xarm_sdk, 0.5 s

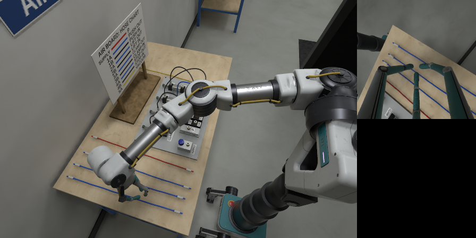R 549 173 966, -29 1 -96, 96 3 -29, 19, tips 0 -16 199, 14 8 199, -14 8 199. Base. Camera 330 331 1841, 18 -53 -83, -95 -31 -1
arm.set_servo_cartesian([548.7, 172.7, 966.5, -163.4, -1.1, 91.4])
arm.set_gripper_position(93)
arm.move_thumb(0.0, -16.3, 199.3)
arm.move_index(13.6, 7.8, 199.3)
arm.move_middle(-13.8, 7.7, 199.2)
base.move(0.0, 0.0, 0.0)

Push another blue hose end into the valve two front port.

arm.set_servo_cartesian([536.9, 182.2, 876.5, -166.5, -2.6, 92.7])
arm.set_gripper_position(94)
arm.move_thumb(0.0, -16.5, 199.3)
arm.move_index(13.8, 8.7, 199.5)
arm.move_middle(-13.9, 7.7, 199.1)
